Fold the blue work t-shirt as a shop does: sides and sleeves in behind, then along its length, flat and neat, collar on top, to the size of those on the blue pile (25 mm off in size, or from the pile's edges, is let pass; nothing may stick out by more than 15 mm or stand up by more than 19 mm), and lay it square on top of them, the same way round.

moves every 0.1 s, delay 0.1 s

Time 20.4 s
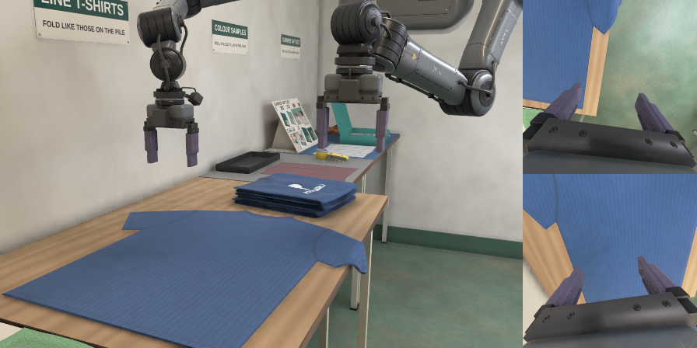C512 R451551512500600500593500462094e448452579 L543534462500600500593500462094e613510510

hold
B500501498
B501504493
B502508487
B504512480
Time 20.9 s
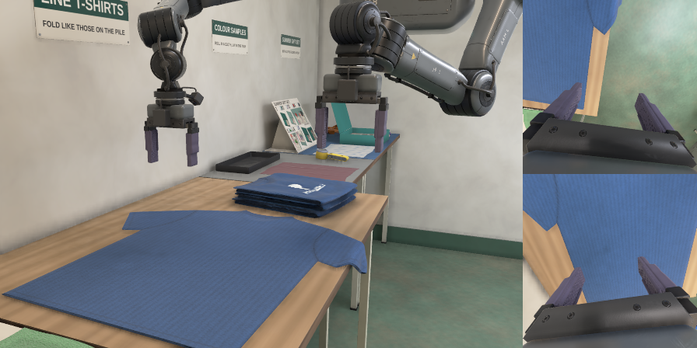C512 R452551514500600500592500460094e450452581 L542534462500600500592500460094e613510509

B505517474
B506521468
B506524461
B508527455
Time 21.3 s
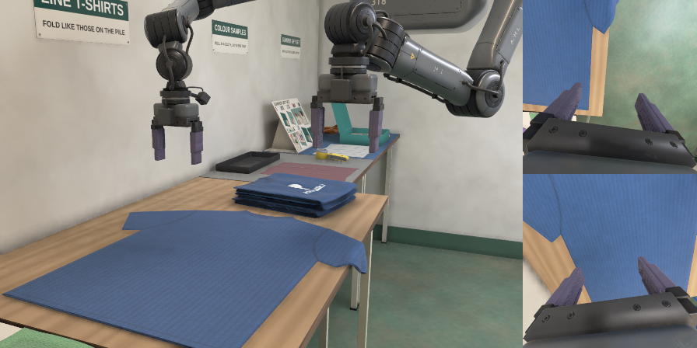C512 R454551522500600500587500452094e459452589 L539534462500600500588500452094e615510501

B509530450
B510533445
B511537441
B513539436
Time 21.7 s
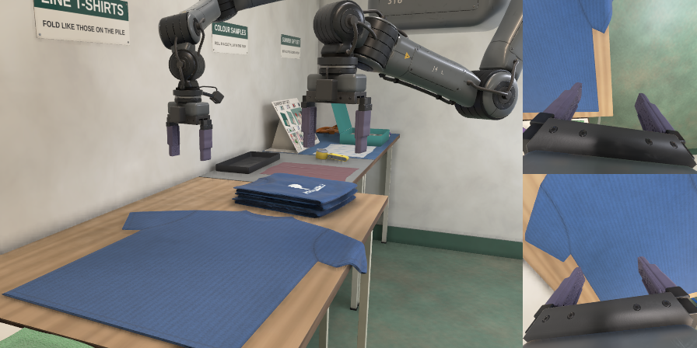C512 R460551536500600500578500438094e476452601 L534534463500600500578500438094e615510488

B514542432
B514544428
B514545425
B515547423
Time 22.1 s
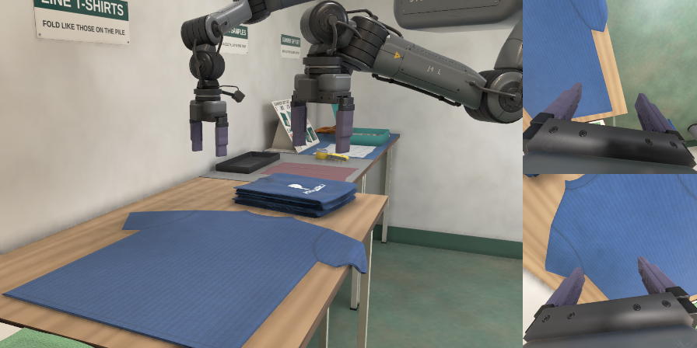C512 R472551552500600500562500422094e501452612 L527534464500600500563500422094e612510471

B516548421
B517549419
B517550418
B517550417
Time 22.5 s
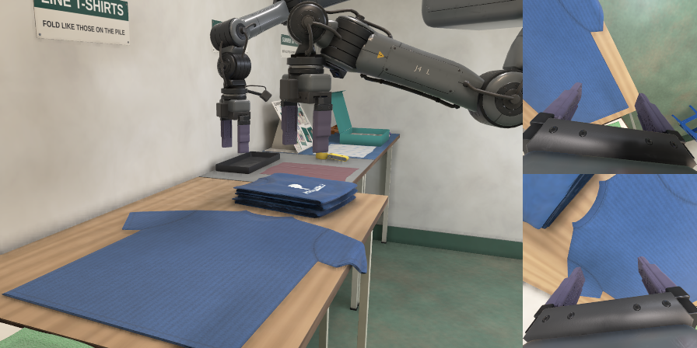C512 R488551567500600500541500409094e532452617 L520534468500600500541500409094e604510454

B517550417
B516550417
B516549418
B516548421
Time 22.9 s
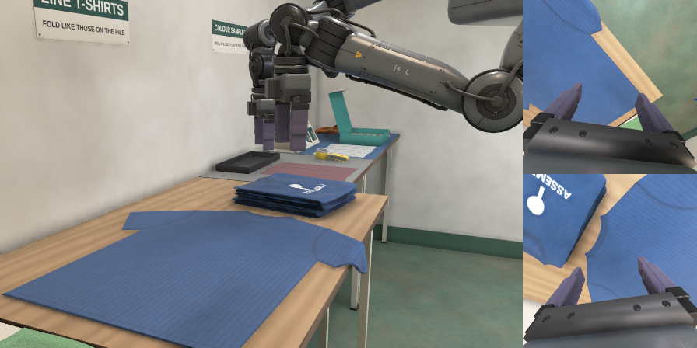C512 R506551576500600500520500402094e556452616 L515534472500600500520500402094e595510442

B516547423
B515546425
B514544427
B513542431
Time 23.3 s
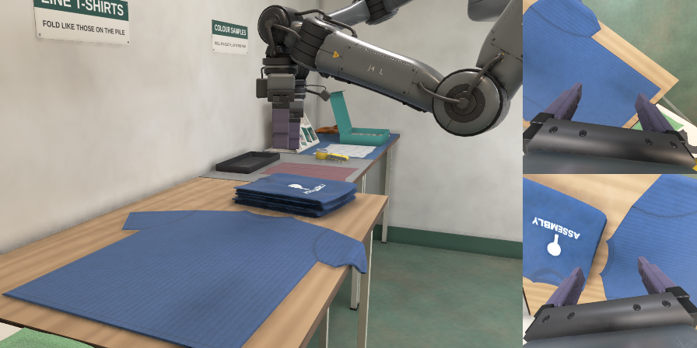C512 R529551581500600500493500400094e592452605 L510534479500600500493500400094e577510427

B512539436
B512537440
B511534444
B509531450
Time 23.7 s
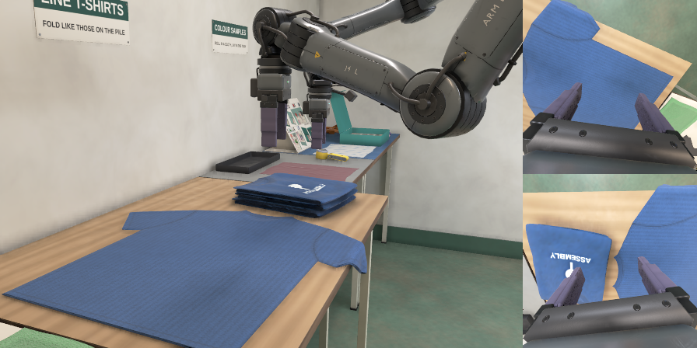C512 R546551581500600500474500403094e612452593 L508534485500600500474500403094e564510421

B508527455
B507524461
B506520467
B505516473
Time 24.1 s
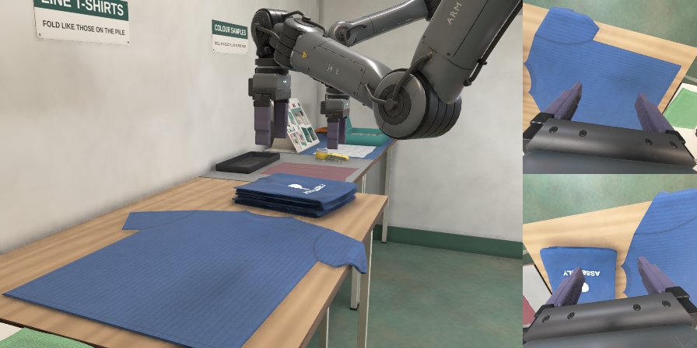C512 R557551580500600500463500407094e623452583 L507534488500600500463500407094e555510418

B503513479
B502509485
B501505492
hold
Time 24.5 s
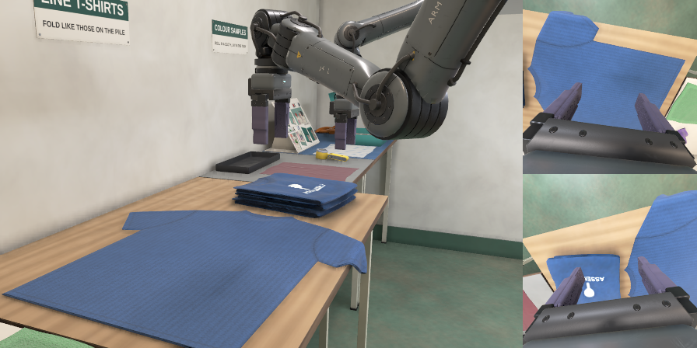C512 R561551579500600500458500409094e628452579 L507534490500600500458500409094e552510418

hold
hold
R500502500 L500502500
R500507500e500507500 L500507500e500507500
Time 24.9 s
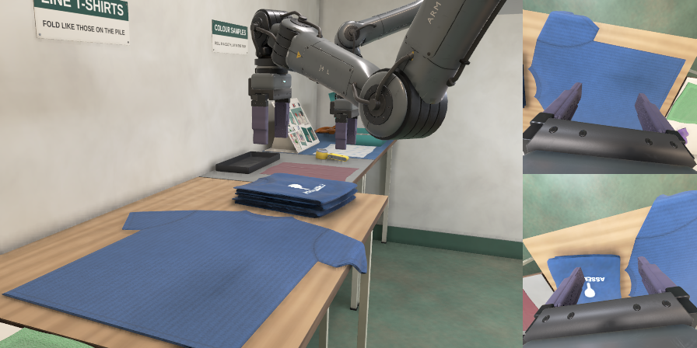C512 R561551579500600500458500409094e628452579 L507534490500600500458500409094e552510417

R500515500e500515500 L500515500e500516500
R500522499e500521500 L500522499e500521500
R500525500e499523500 L500525500e501522499
R500524500e500522500 L500524500e501521499
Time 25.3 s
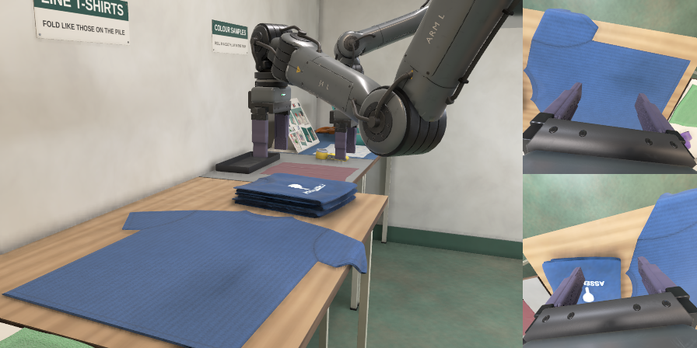C512 R561560579500600500458500409094e627461579 L507543490500600500458500409094e552519417

R500521500e500521500 L500521500e500520499
R500519500e500520500 L500519500e500520500
R500520500e500520500 L500520500e500520500
R500519500e500519500 L500519500e500520500
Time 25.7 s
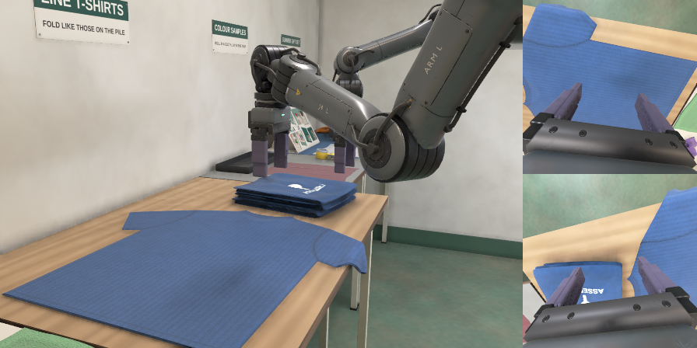C512 R561570579500600500458500409094e627470579 L507552490500600500458500409094e552528417

R500514500e501518500 L500514500e499519501
R500507500e502511500 L500506500e499512502
hold
hold
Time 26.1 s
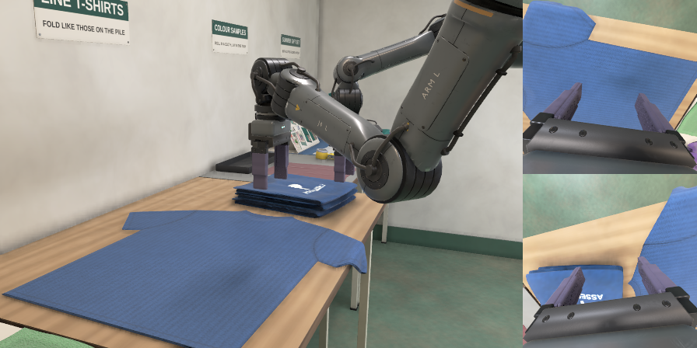C512 R561573579500600500458500409094e628475579 L507556490500600500458500409094e552533418

hold
hold
R499500499501499502500 L499504495500501501500
R497499497502499504500 L497508490500502502497
R497500496503499505500 L497511486501502502500
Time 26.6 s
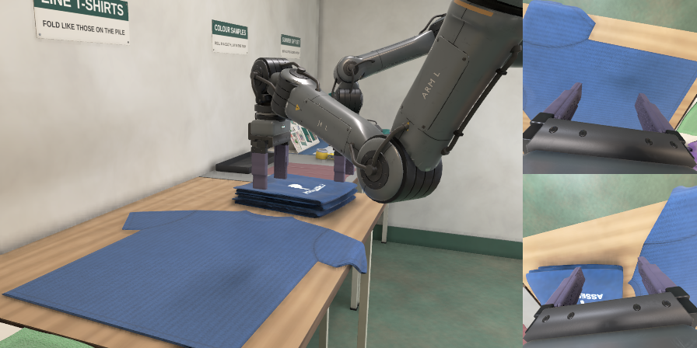C512 R561573579498600501459500409094e629474579 L506557489499600500457500410094e552534415

R497500495504498506500 L497511484501502502495
R496499495504498507500 L496512482501503503500
R495499495504498508500 L495513481501503503497
R495499494505498509500 L495515479500503503500
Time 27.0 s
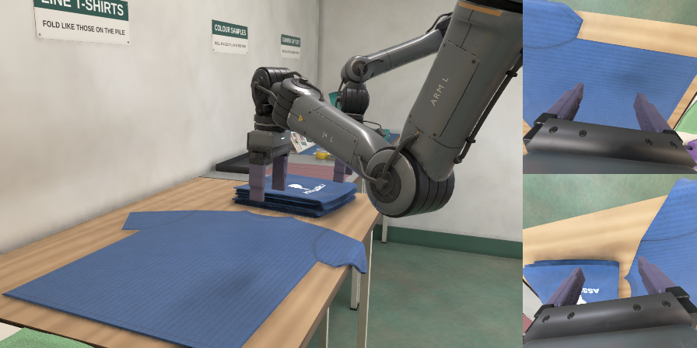C512 R559573576488599507461501408094e634473579 L505562481495600502454499411086e555538407

R495499493505497509500 L495516478500504504497
R494499492505497510500 L495517478501504504500
R494499492506497511500 L494517476501504504496
R494498492507497511500 L494517475501505504500
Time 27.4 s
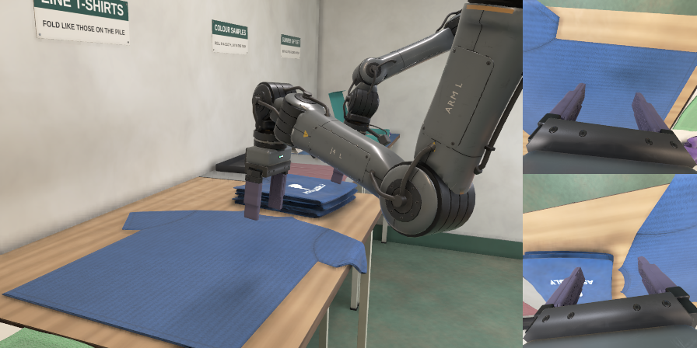C512 R557572574476596513464503407094e639472579 L503569473490599503449498414083e557540399

R493498490507496512500 L494518475501505504497
R493498489506496512500 L494517476502505505500
R493498489507496513500 L494516476502505505496
R492498488508496514500 L494515477501505505500
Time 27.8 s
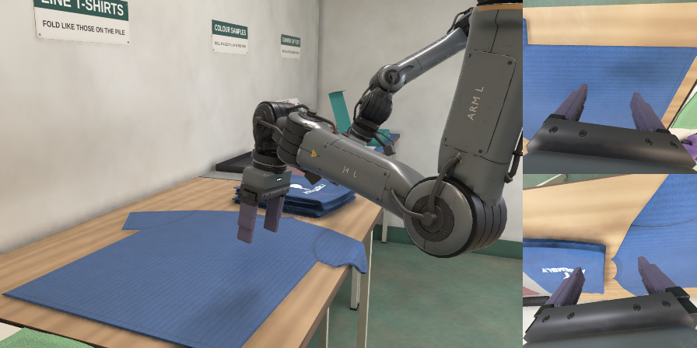C512 R554572570458589520468507405094e645471578 L500576462484598506443496418076e562542388

R492498487508496514500 L494513478501506506497
R491497487508496514500 L494511480501507504500
R491497486508496515500 L494510482500509502500
R491496487508496516500 L495509484498511500500
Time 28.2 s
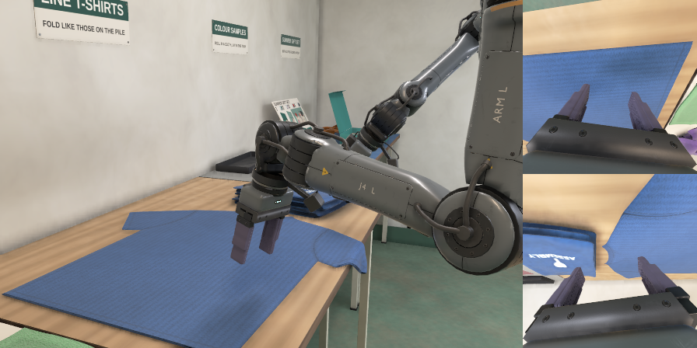C512 R550570563438573528473513405094e649475576 L497583451477597510435493425069e570543378

R492496486509496516500 L496508483497512499496
R495497484513496512500 L496508483498513499500
R499499481516496508500e484533493 L496509483498514499500
R505503477517496506500 L496508483497514499500
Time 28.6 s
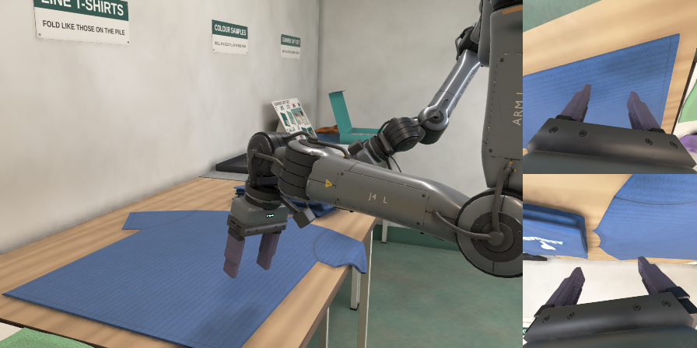C512 R547569556423555534476524406094e644486574 L495586444481597511421491439065e576543381

R510506474518496506500 L496508483497513499495
R516509470518497505500 L496508483497513498500
R520510468518497505500e504550469 L496507483497513498500
R520511469518497505500e518546463 L496506486498513499500
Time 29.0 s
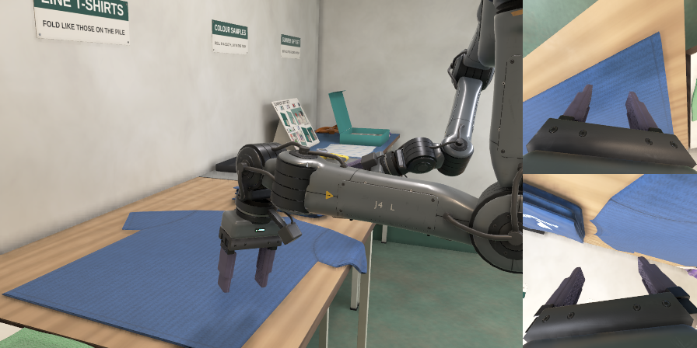C512 R553572544417539541479546414094e642506564 L494590436485598511410491457060e579543385

R522512469517497505500e528540458 L497506486498512499496
R522513470517497505500e533534454 L497506487497512499500
R522515472517497505500e532528452 L497506487497513499500
R521515474517497504500e526523454 L497505488497513498500
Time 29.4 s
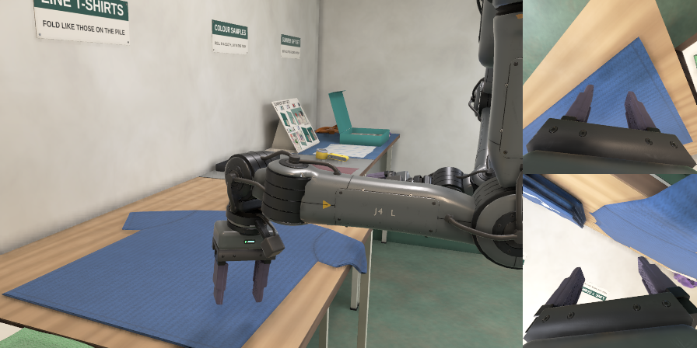C512 R563578531413521545478565428094e655521545 L492593430489599510403492476056e579543388

R518515477516497504500e519519458 L497504489497512498497
R513515481515497502500e512515464 L497504490498512499500
R510515484515497499500e507512471 L497504490498512499500
R508516487515497497500e505510475 L498504491498512499500
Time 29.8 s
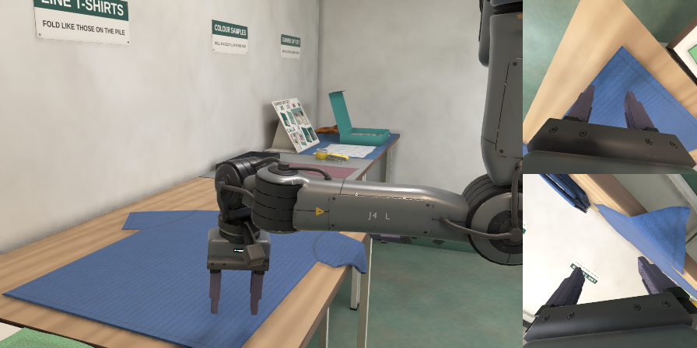C512 R570585521411506544478581445094e661528529 L491595425493599508400493496053e577543390

R506516489514498496500e504508477 L498503493498511499496
R506516490513498495500e503507477 L499502494497510499500
R506517490513498495500e503506477 L498502493497510499500
R505518491513498495500e501506478 L499502494498510499500
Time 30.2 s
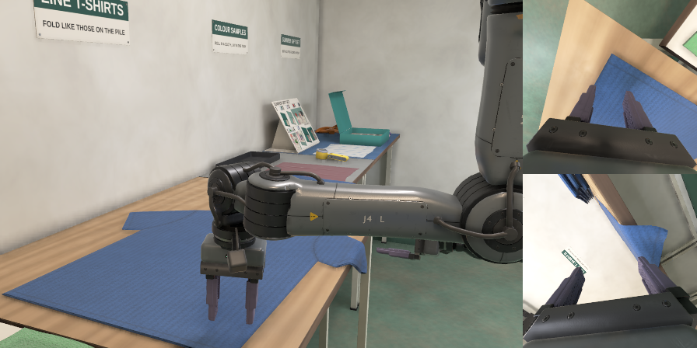C512 R573592516409502542485592463094e663531518 L490596422496600505401495513049e575543391

R504517492512499495500e500506478 L499502496499509499500
R504516494510499496500e500505479 L500501498499509499500
R503516495510499496500e499505480 L499501497498508499497
R502515496510499496500e497504481 L499501497498508499500
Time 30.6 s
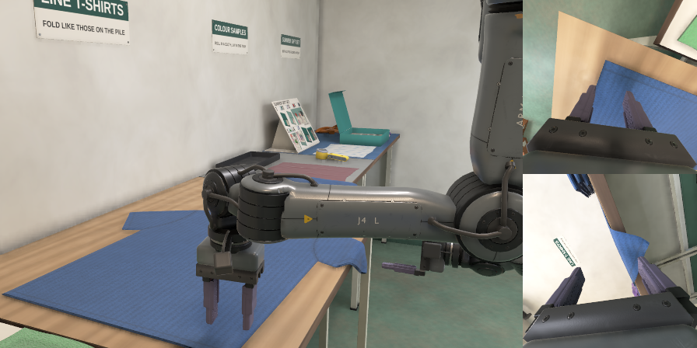C512 R575599513408501540492598480094e663534509 L490597420498600503404497527049e573543392

R502514496509499497500e496502482 L499500498499507499496
R502513497507499497500e496503484 L500500499499506499500
R502512498507499497500e495503487 L501501500499506499500
R501510499506499497500e494503489 L500500499499505500500
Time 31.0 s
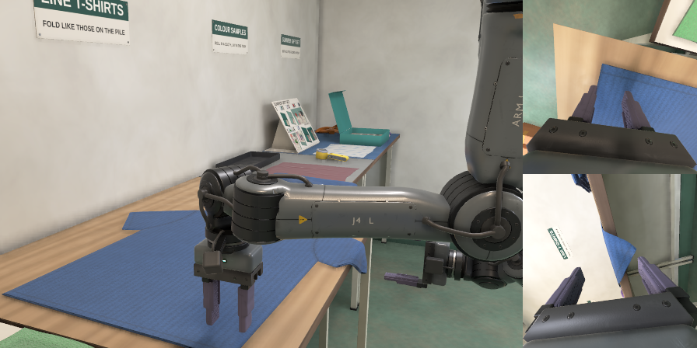C512 R576605511408500539497600493094e661536501 L490597419500600501407499537045e572543392

R500509499505499498500e494503490 L500500499499504500500
R500506499503499499500
hold
L500499501500500500500
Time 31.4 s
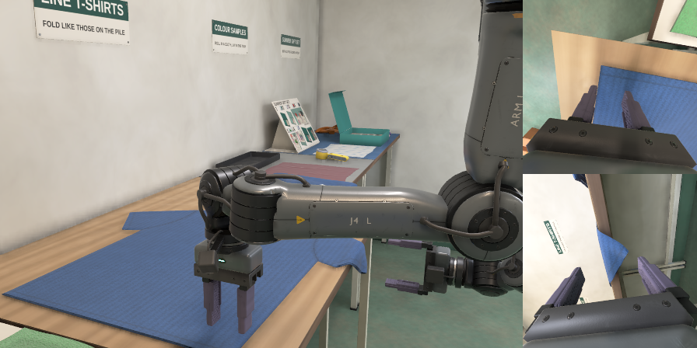C512 R576609511407500537500600500094e659537498 L490597419500600500409500541045e571543392

hold
hold
hold
R498500502 L500502500
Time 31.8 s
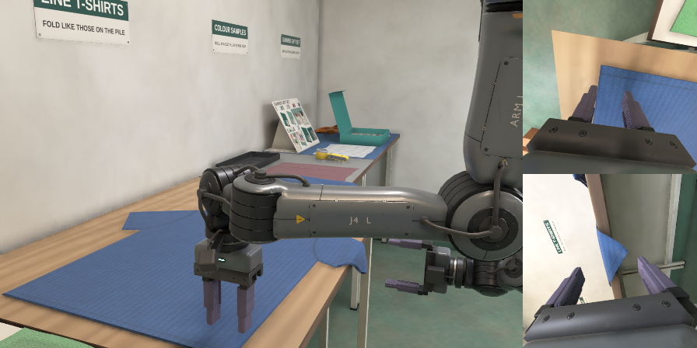C512 R576609511407500537500600500094e659537498 L490597419500600500409500541045e571543392

R494500503 L500503500500500500497
R490500505 L500504500
R488500506 L499505500
R487500507 L499506500
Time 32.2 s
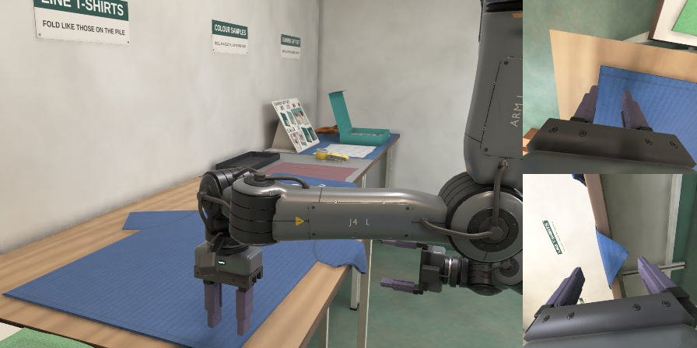C512 R572609513407500537500600500094e657537500 L490599419500600500409500541042e571543391

R485500507 L499506500
R484500507 L499506500
R484500507 L500506500500500500497
R484500507 L500506500
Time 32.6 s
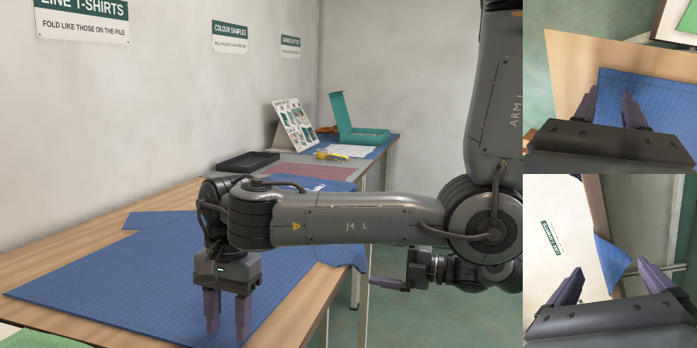C512 R565609516407500537500600500094e654538502 L489601419500600500409500541039e570543389

R485501507 L499506499
R486500507 L499506499
R488500505 L499505500
R491500504 L500504501
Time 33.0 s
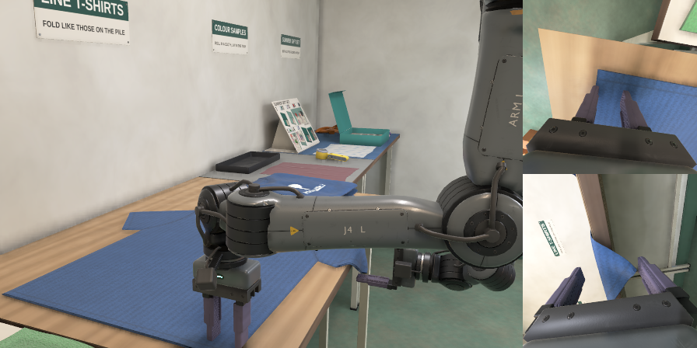C512 R559609519407500537500600500094e651539504 L489604419500600500409500541039e569543387

R493500504 L500503500500500500497
hold
R499500501
L500503500500500500496
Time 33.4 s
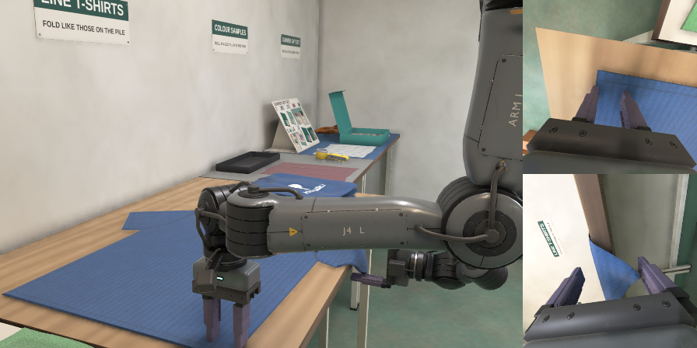C512 R557609520407500537500600500094e650539505 L489604419499600500409499541036e569543386

hold
L502502499500500499503
hold
hold
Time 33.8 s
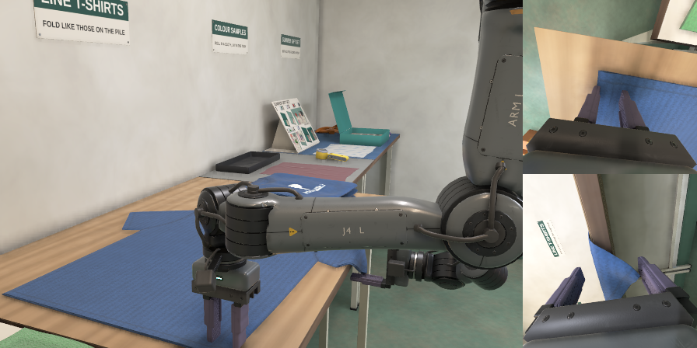C512 R557609520407500537500600500094e650539505 L489604419500600501409499541034e569543387

hold
hold
hold
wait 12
R501497500
